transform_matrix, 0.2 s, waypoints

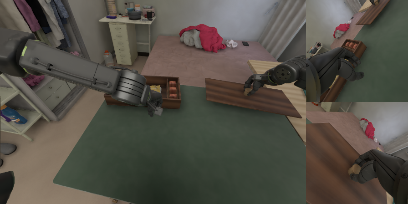R 617 -397 91, 0 0 -100, 100 -9 0, 19, tips 13 22 104, 20 54 105, 5 54 105, -8 35 48, -18 35 43. L 438 29 114, 0 0 -100, -91 42 0, 24, tips 12 -21 105, 20 -57 105, 5 -57 106, -8 -34 55, -18 -33 50. Base. Camera 134 6 480, 69 7 -72, 9 -100 0
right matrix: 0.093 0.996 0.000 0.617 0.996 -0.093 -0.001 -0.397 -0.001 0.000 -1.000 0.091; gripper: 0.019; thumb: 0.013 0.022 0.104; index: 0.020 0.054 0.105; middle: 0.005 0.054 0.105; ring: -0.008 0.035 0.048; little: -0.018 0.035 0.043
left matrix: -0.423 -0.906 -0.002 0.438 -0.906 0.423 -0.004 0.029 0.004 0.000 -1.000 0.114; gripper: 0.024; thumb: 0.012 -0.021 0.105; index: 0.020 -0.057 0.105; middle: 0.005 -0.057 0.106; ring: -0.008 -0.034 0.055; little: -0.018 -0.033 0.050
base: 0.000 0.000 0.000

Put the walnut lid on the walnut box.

right matrix: 0.080 0.997 -0.002 0.619 0.997 -0.080 0.000 -0.351 0.000 -0.002 -1.000 0.132; gripper: 0.005; thumb: 0.014 0.038 0.100; index: 0.019 0.046 0.103; middle: 0.005 0.045 0.101; ring: -0.008 0.034 0.048; little: -0.018 0.034 0.044
left matrix: -0.423 -0.906 -0.002 0.438 -0.906 0.423 -0.003 0.050 0.003 0.001 -1.000 0.114; gripper: 0.023; thumb: 0.013 -0.022 0.105; ring: -0.008 -0.034 0.056
